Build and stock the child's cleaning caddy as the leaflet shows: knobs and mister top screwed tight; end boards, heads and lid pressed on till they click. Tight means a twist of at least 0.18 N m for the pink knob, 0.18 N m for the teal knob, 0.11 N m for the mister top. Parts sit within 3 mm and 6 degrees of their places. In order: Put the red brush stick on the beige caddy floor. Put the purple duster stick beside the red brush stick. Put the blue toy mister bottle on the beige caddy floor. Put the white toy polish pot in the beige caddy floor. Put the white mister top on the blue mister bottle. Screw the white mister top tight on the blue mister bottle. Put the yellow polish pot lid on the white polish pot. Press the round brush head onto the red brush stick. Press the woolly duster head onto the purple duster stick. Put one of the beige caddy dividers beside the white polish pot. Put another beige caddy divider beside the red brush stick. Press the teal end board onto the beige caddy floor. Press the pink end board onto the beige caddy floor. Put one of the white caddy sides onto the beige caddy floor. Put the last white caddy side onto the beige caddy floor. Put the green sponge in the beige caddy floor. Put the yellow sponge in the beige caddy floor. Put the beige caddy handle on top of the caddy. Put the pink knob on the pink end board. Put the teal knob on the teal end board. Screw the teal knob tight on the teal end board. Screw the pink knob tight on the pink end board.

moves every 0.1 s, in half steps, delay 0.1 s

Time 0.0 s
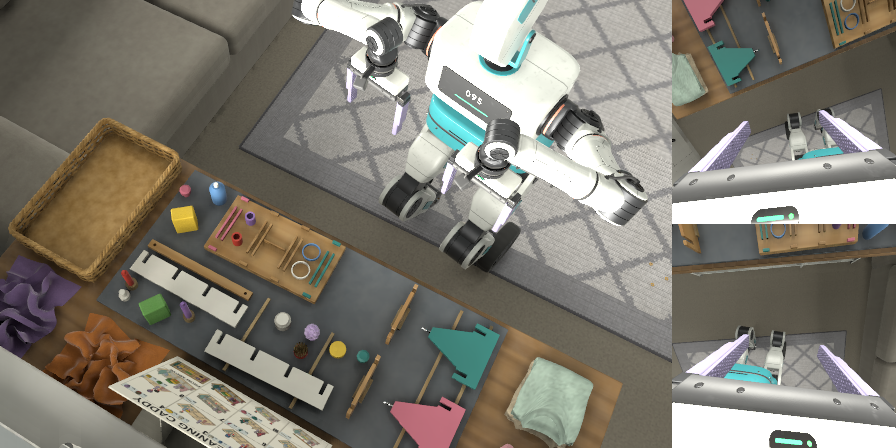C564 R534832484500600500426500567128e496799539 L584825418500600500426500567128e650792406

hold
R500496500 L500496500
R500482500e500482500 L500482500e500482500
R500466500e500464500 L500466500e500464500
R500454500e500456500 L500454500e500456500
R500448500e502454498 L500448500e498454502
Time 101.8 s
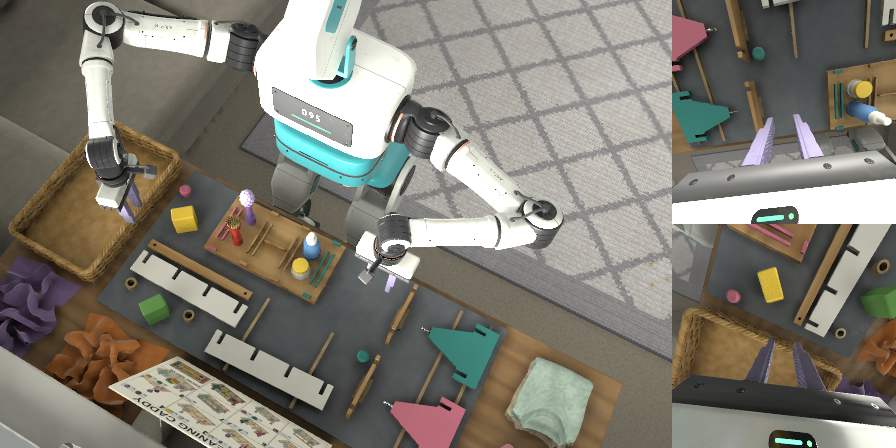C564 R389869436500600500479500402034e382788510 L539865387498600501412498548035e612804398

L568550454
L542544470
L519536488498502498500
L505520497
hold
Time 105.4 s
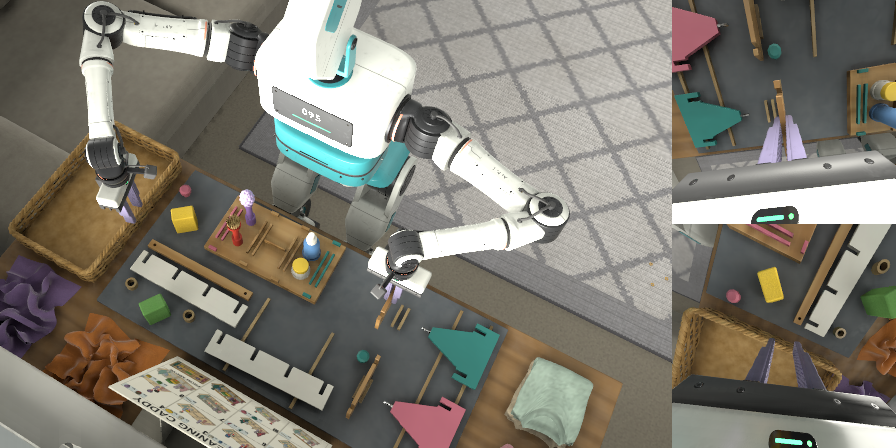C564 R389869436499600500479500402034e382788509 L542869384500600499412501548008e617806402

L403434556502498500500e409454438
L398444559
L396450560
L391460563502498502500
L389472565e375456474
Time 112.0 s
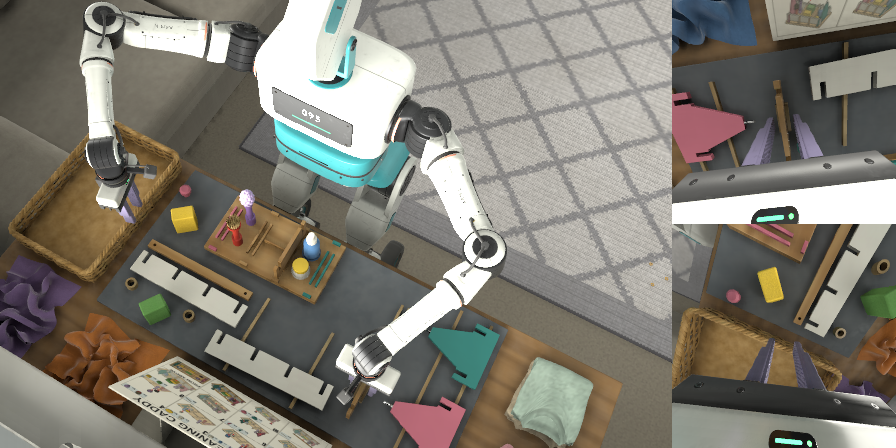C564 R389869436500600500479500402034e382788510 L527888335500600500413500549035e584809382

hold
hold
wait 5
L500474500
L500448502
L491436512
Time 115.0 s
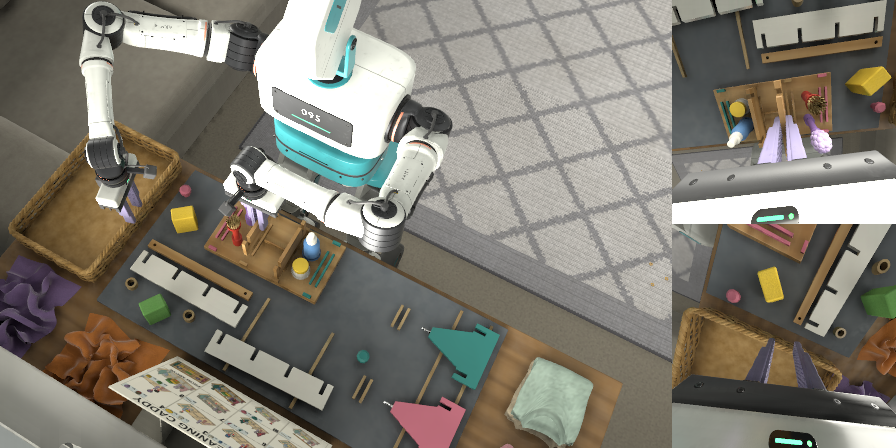C564 R389869436499600500479500402034e382788509 L466865426501600499412502547008e529789389

L494564507
L498536502
hold
L500500498
hold
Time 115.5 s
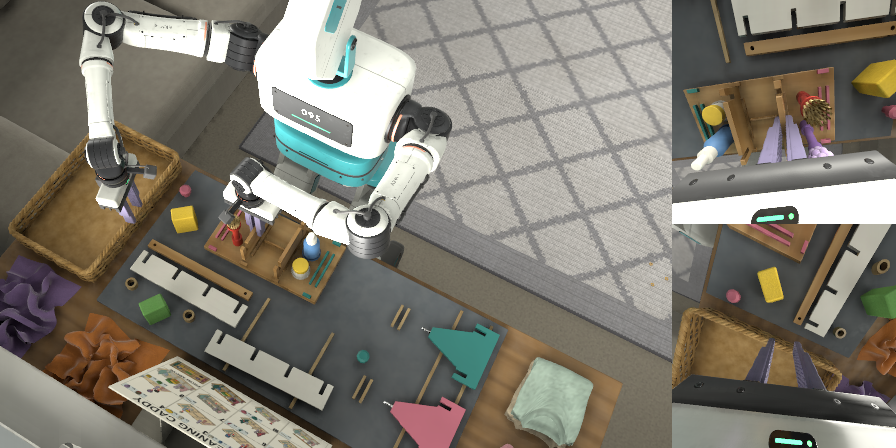C564 R389869436500600500479500402034e382788509 L464879429500600500411500547008e525796389

hold
hold
L502512498
L502524498
L502524500
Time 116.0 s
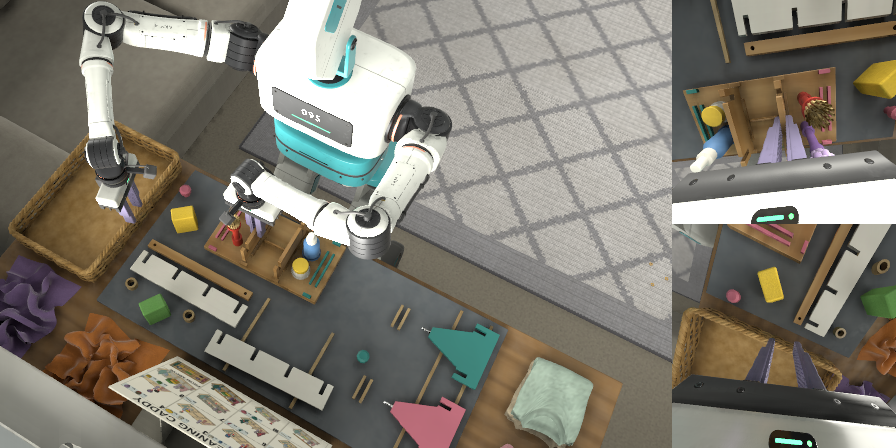C564 R389869436500600500479500402034e382788510 L464880429500600500411500547008e525797389

L500516500500500502500
L500518500
hold
hold
hold
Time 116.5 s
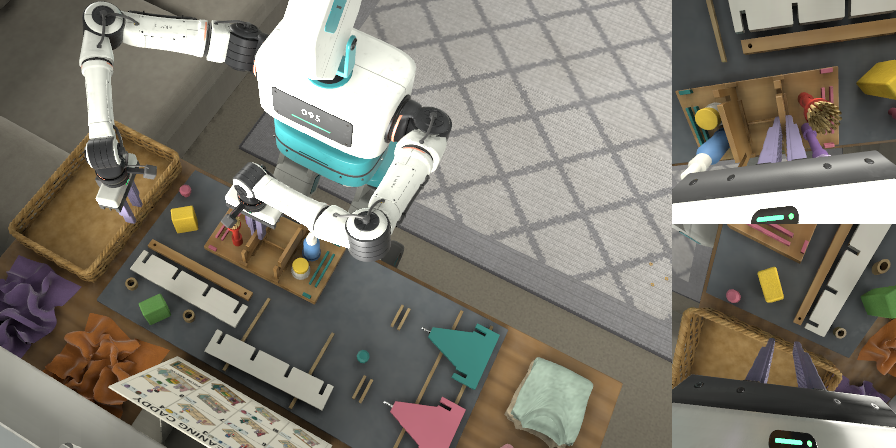C564 R389869436500600500479500402034e382788510 L464884429499600500412499547008e525799388

L500502498500500498516
hold
hold
hold
hold
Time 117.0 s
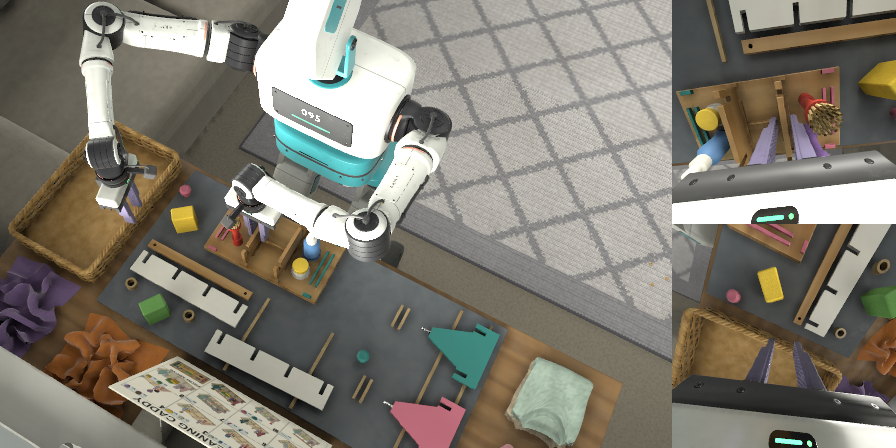C564 R389869436500600500479500402034e382788509 L464884429500600500412500547024e525799389

hold
L504466499500498500500
L511432496500494500500
L530412486500480500500e543444493
L555408476500464500540
L582420465500448500540
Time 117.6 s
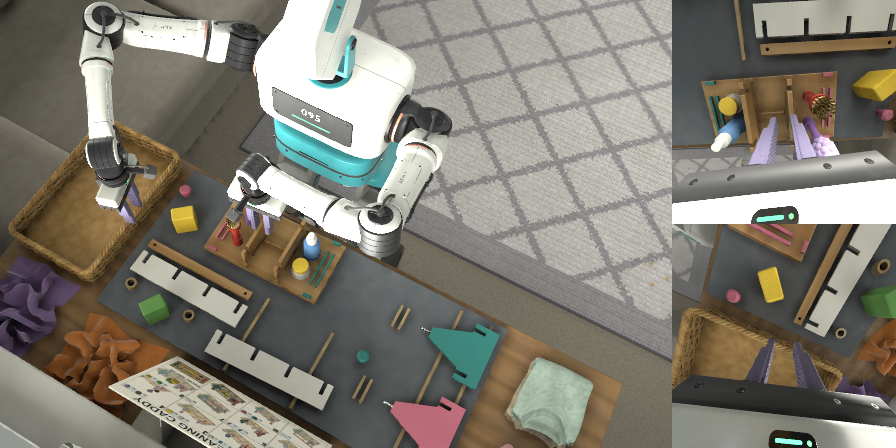C564 R389869436500600500479500402034e382788510 L469869426500600500407500536024e530791388

L602440456500434500540
L612458452500428498540
L613472452500428498540e630484497
L614484450500428498524e634494508
L614492450502426498500e635508518
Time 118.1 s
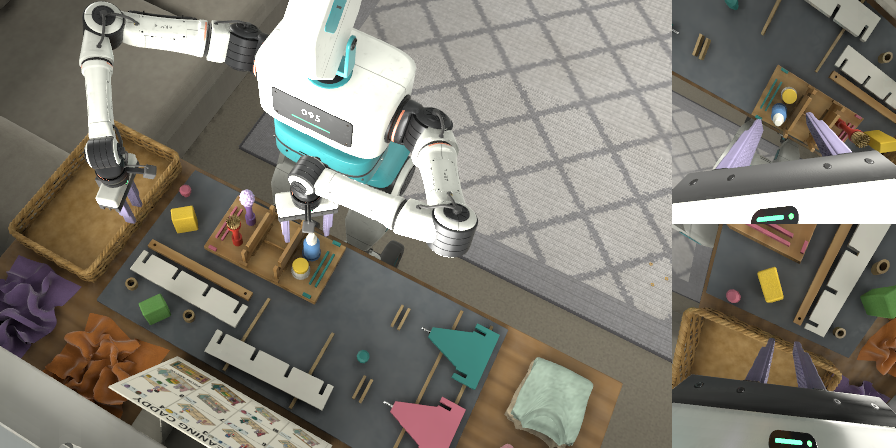C564 R389869436500600500479500402034e382788510 L497855414499600499403498474086e563782384

L614500450503426497500e633522526
L614504450501428496500e629532538
L614508450500428498500e624546549
L614512450500426498500e618552560
L616516450501426496500
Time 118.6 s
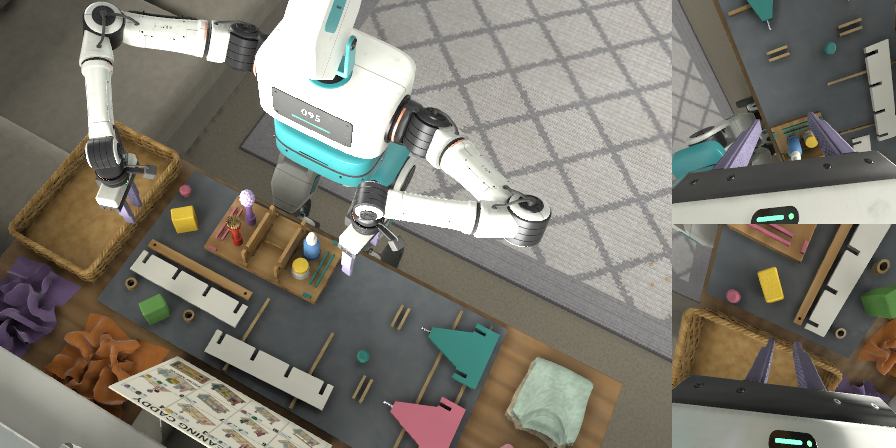C564 R389869436500600500479500402034e382788510 L525855402499600500437499422086e601790393

L614518450499428496500
L614522450498428498500
L616526450500426498500
L616530450501426496500
L616534449499428496500
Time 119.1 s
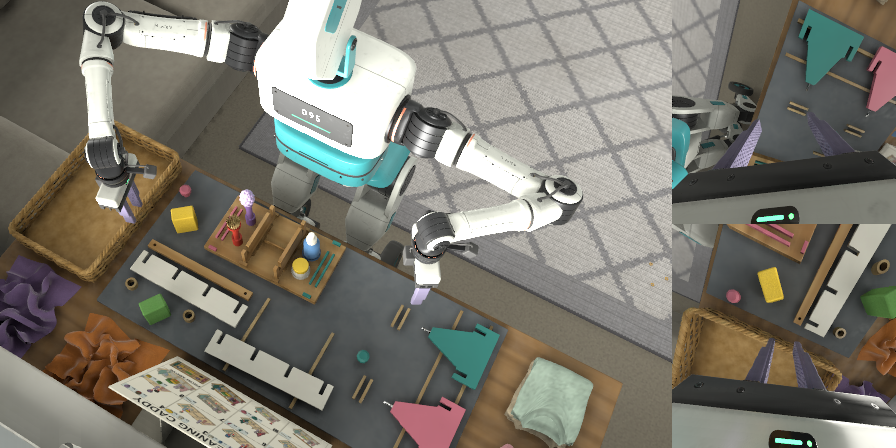C564 R389869436500600500479500402034e382788510 L556860388498600500502500400086e626808414

L616538449498428498500e530544568
L616542450498426498500e520542558
L616550450501426496500
L612558452501430496500
L595562460498442498500
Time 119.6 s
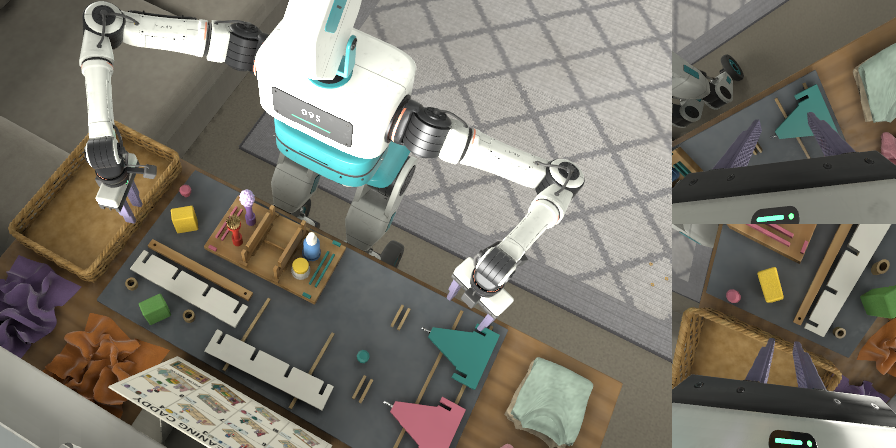C564 R389869436500600500479500402034e382788510 L587871374499600501566501425086e634820431

L572564471498456498500e504512519
L543558483498474498500
L518548492498490498500
L507528497
L504510499
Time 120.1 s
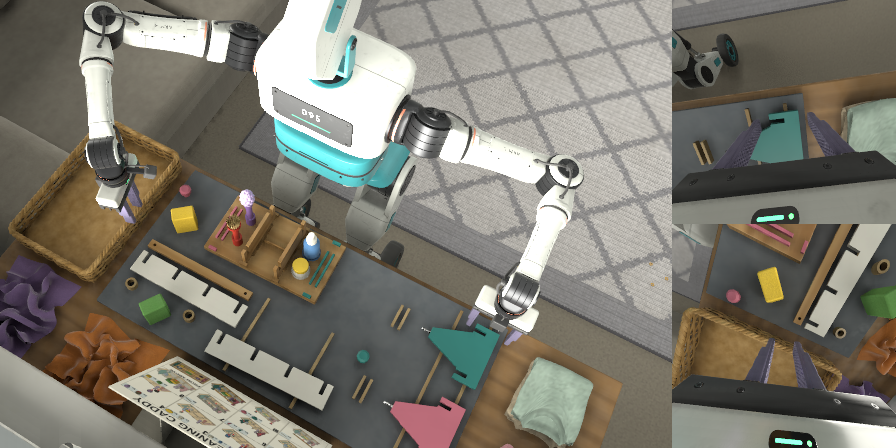C564 R389869436500600500479500402034e382788510 L603887368499600501587501452086e635822436

L502502500
hold
hold
L498514500
L498528500
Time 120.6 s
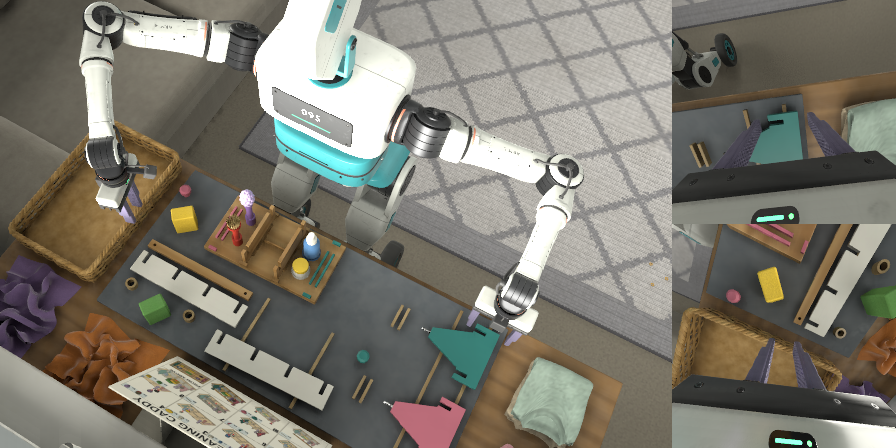C564 R389869436500600500479500402034e382788509 L603888368500600500587500451086e635822436

L498530500498500498500
L500524500
L500512500500500500500
hold
L500500500
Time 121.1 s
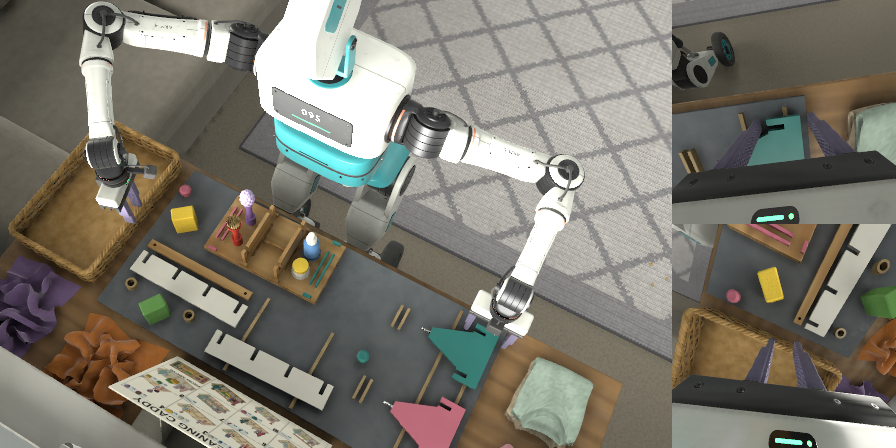C564 R389869436500600500479500402034e382788509 L603894368501600500587499452086e635821435

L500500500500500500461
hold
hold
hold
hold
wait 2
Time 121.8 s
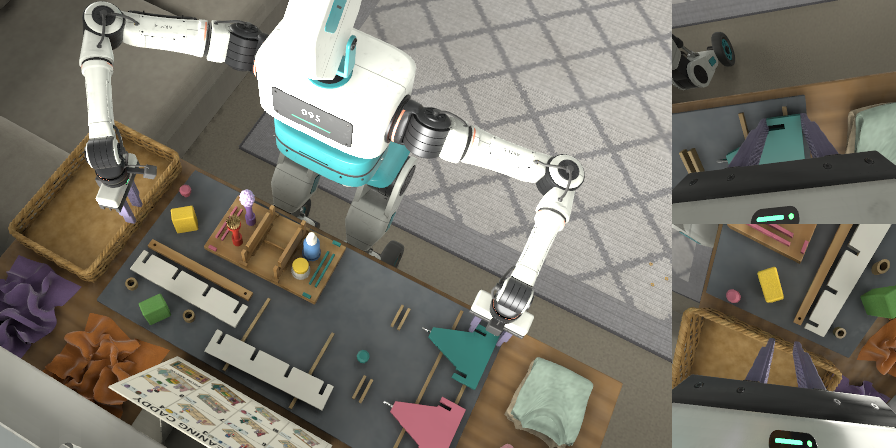C564 R389869436500600500479500402034e382788509 L603894368500600500587500451059e635821435

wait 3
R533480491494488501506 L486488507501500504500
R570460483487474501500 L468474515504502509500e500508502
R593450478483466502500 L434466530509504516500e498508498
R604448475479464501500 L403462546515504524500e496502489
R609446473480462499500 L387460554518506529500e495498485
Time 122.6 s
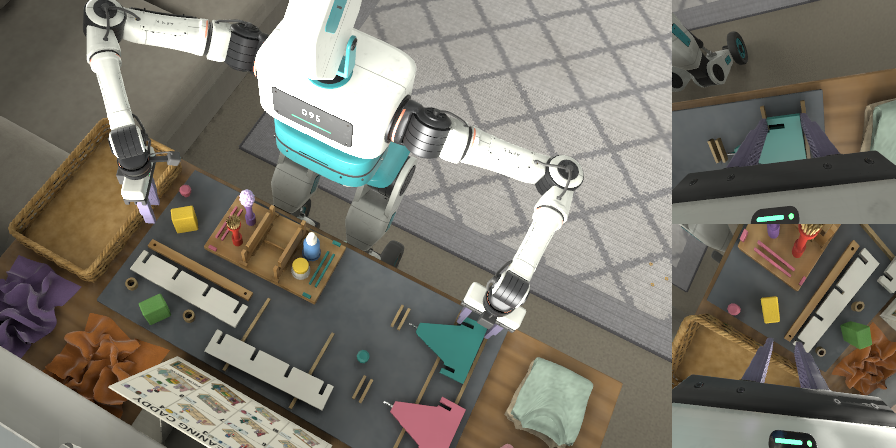C564 R405860432499599489499489401040e383785510 L592888373491600504586510450062e635822436

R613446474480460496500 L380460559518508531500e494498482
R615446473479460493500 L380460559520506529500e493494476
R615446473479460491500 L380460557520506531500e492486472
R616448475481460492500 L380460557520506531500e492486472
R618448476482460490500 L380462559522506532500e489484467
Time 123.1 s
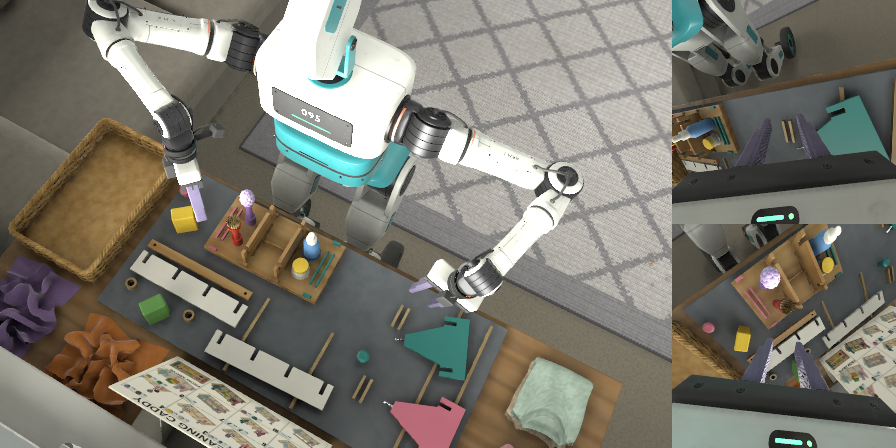C564 R436846425510595472534470411040e386778506 L560877389466591522576541450047e633820430

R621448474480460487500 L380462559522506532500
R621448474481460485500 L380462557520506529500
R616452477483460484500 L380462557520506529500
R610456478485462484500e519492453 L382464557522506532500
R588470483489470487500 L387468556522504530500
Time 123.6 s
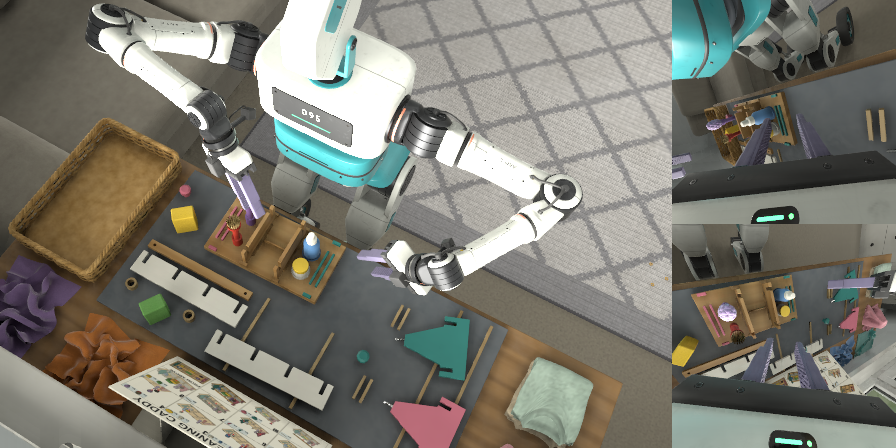C564 R468832418532588464560452436040e391774495 L527867405446573542559568456047e628813418

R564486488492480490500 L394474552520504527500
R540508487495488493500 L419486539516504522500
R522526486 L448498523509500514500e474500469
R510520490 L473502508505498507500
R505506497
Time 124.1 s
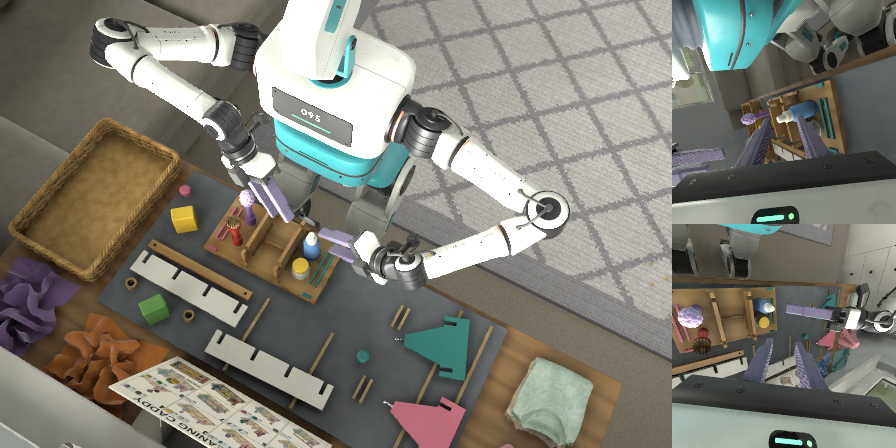C564 R482832415542584465565446447040e394774485 L506862416436556553543583465047e618806404

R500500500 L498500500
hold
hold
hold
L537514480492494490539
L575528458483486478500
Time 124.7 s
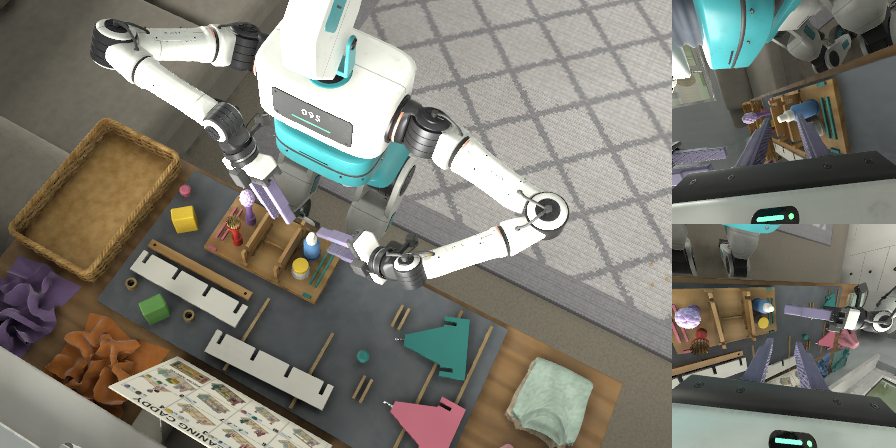C564 R482833415542584465565445447040e395774485 L506863415436556552544583465047e618807404

L598534446477482468500
L610536439474480463500
L617536434474478459500
L621534435477478458500e528528558
L623534436479478456500e517526543
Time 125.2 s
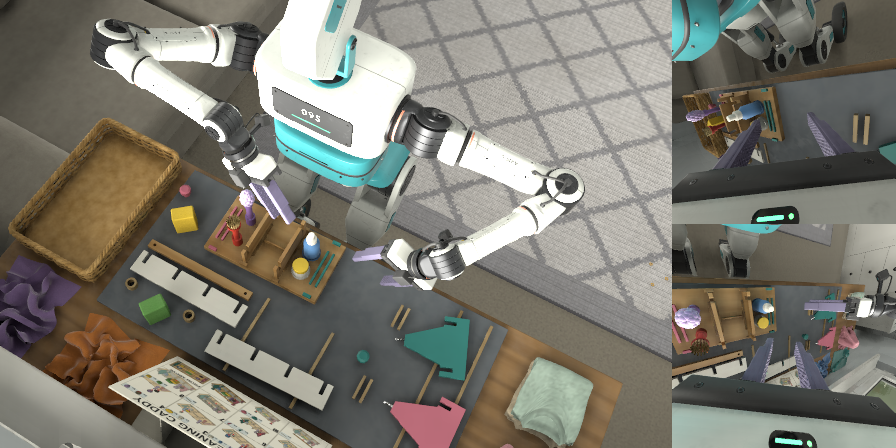C564 R482833415542584465565445447040e394774485 L535872399451583525574555461086e630814422

L624532434479478456500
L626530434482478455500
L627528439484478453500
L624526440486478454500e503498505
L615526444487480458500e498500498
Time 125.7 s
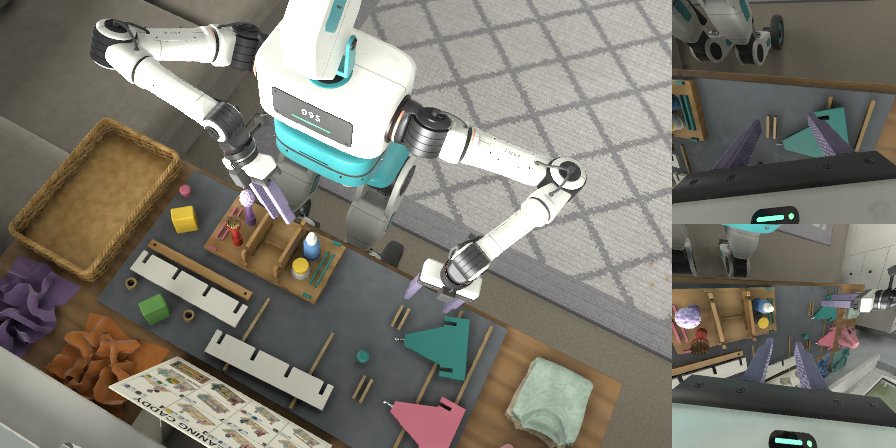C564 R482833415542584465565445447040e394774485 L569880382486599502595514473086e634817431

L588524456491484467500
L560518473495490476500
L530510486497496487500
hold
hold
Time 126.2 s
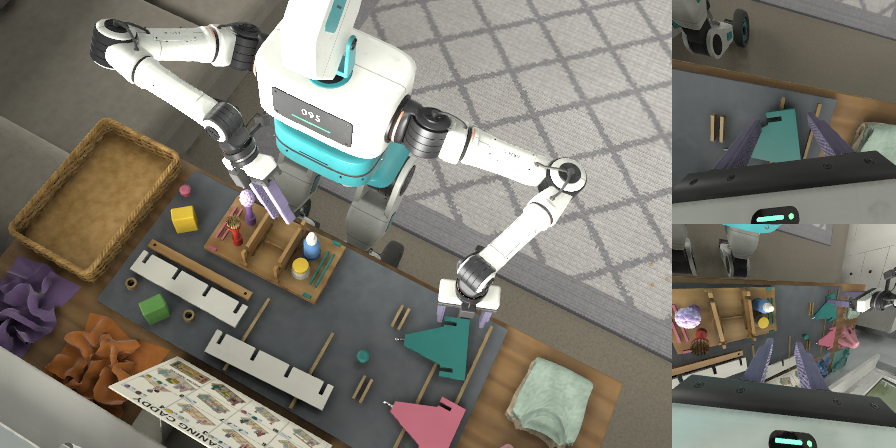C564 R482833415542584465565445447040e394774485 L587885374507600496598492483086e634816430

L500500500
hold
hold
L497520503
L495538505
L497540503
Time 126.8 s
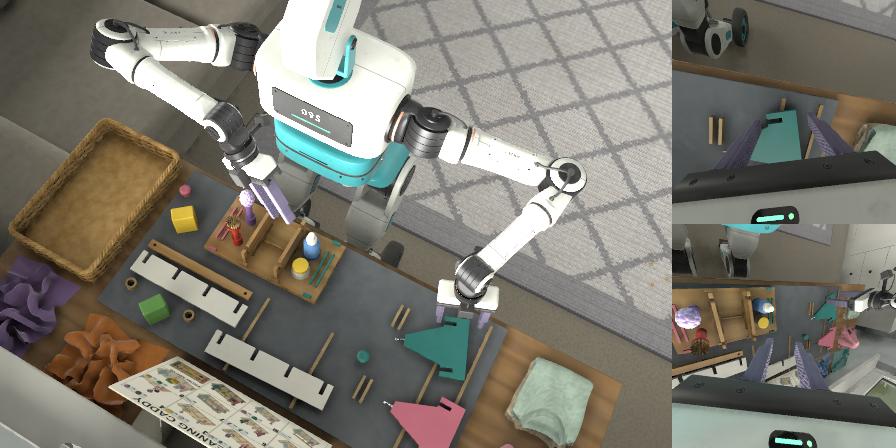C564 R482833415542584465565445447040e395774485 L586888374508600496598492483086e634816430

L500534500
L500520500
hold
hold
L498498500500500500461
hold
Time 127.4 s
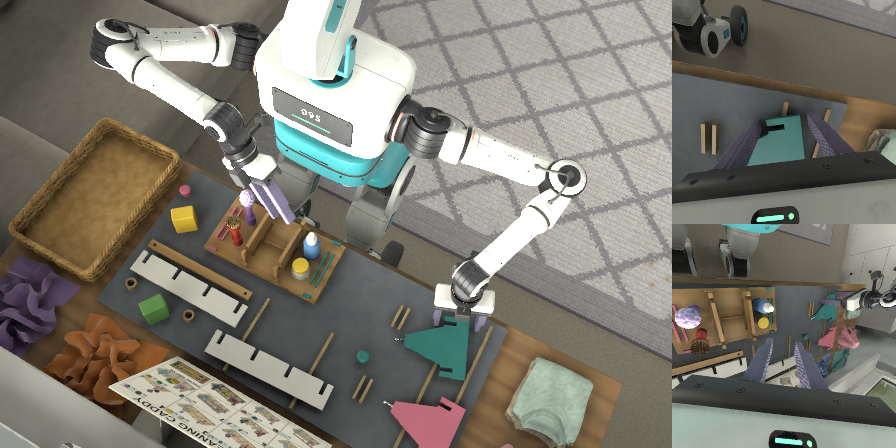C564 R482833415542584465565445447040e395774485 L586894374508600496598492483086e633815429

L500500500
hold
hold
hold
hold
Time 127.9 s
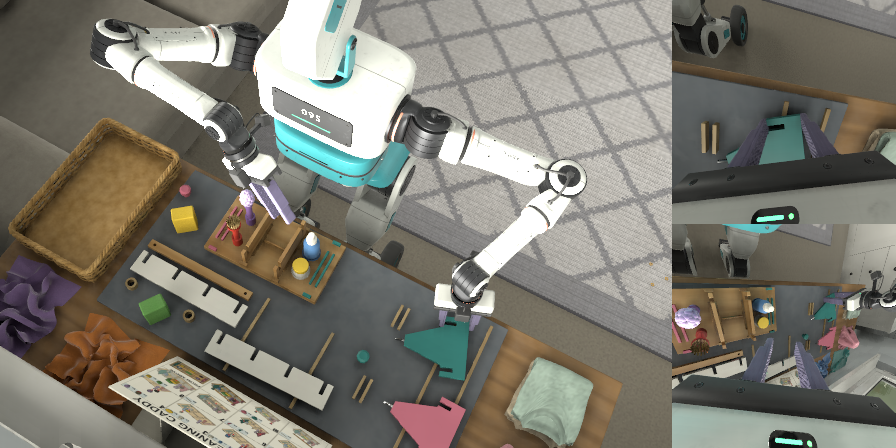C564 R482833415542584465565445447040e395774485 L586894374508600496598492483059e633815429

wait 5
L491488504499502504500
L477474509502504509500
R498494502 L445466524506510520500e502512509
R496490501 L413462540507516530500e504514511
R495486503 L394458550510518537500e501508504
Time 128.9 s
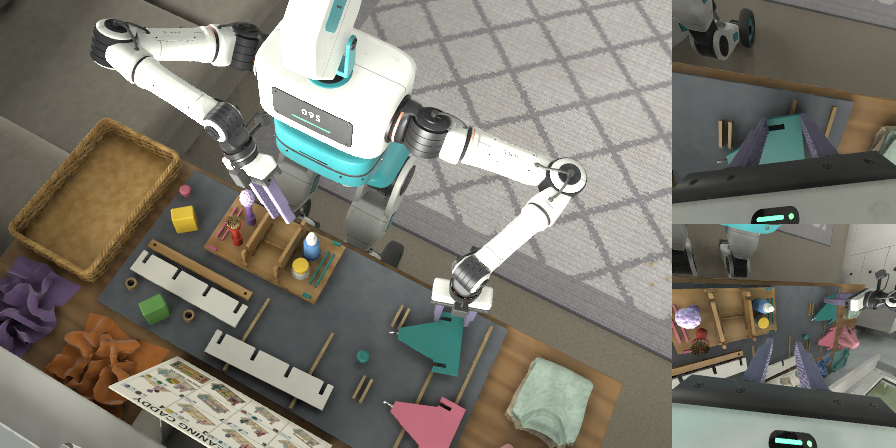C564 R482832415542584465565445447040e394774485 L579889377500600498598500479059e634817430

R495486505 L385458554513520542500e497504495
R495488505 L382458557517522543500e493500484
R495490505 L384456558517522543500
R495494503 L384456558519520541500
R498500502 L384456560522520540500
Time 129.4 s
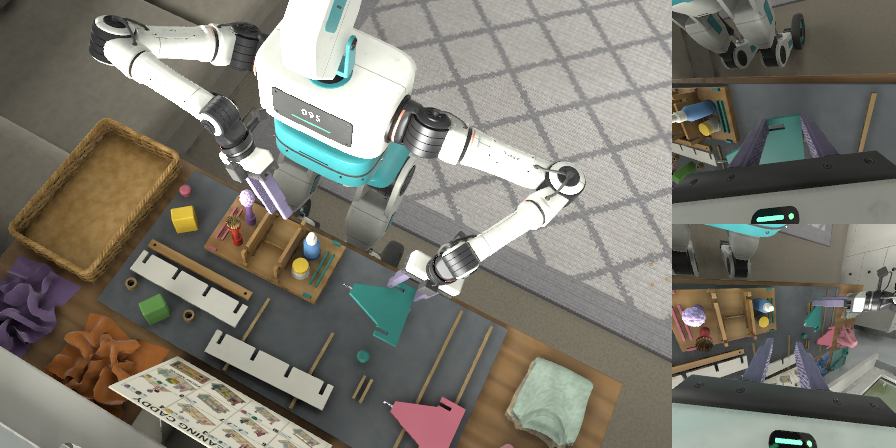C564 R480829416542584465565445447040e394773487 L549878392464592514585538463059e633817428

R500508498 L384458560522520540500
R505512497 L386458560524520540500
R507514495 L390458559524520538500
R507514495 L400462553523518534500
R505512495 L423476542519514527500
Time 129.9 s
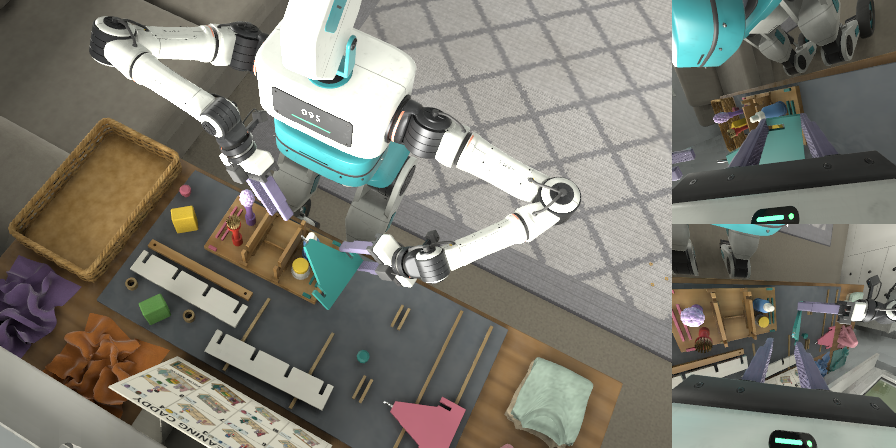C564 R481831415542584465565445447040e394774486 L518866409441569542557572461059e625810413

R505508497 L447488527514508520500e466484461
R502504498 L472494514508504510500
hold
hold
hold
